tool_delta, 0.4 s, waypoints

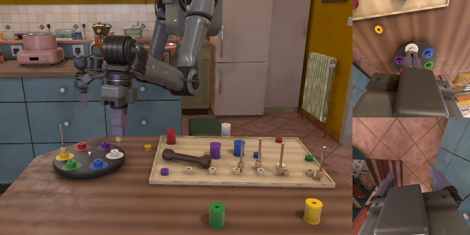R -484 451 1628, 0 100 0, -28 0 96, 94. L -152 297 788, -4 99 -9, -35 -10 -93, 5. Base. Camera 1247, 0 31 95, 100 1 0

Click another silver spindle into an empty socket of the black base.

R500500500 L400499504508500500495 B500500500
